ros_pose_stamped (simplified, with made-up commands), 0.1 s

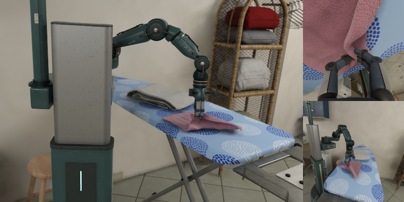R 69 -463 955, -9 0 -100, -99 -6 9, 0, tips 0 -6 120, 10 7 122, -10 7 121. Camera -1167 -163 1385, 95 -8 -29, -6 -100 6
pose: {position: {x: 0.0690, y: -0.4633, z: 0.9545}, orientation: {x: 0.726, y: -0.687, z: -0.032, w: 0.032}}
gripper: {position: 0.0000}
thumb: {thumb_x: 0.0000, thumb_y: -0.0062, thumb_z: 0.1200}
index: {index_x: 0.0097, index_y: 0.0071, index_z: 0.1216}
middle: {middle_x: -0.0097, middle_y: 0.0073, middle_z: 0.1214}

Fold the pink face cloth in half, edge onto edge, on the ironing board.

pose: {position: {x: 0.0925, y: -0.4466, z: 0.9460}, orientation: {x: 0.736, y: -0.673, z: -0.048, w: 0.055}}
thumb: {thumb_x: 0.0000, thumb_y: 0.0098, thumb_z: 0.1110}
index: {index_x: 0.0097, index_y: -0.0059, index_z: 0.1156}
middle: {middle_x: -0.0097, middle_y: -0.0047, middle_z: 0.1154}
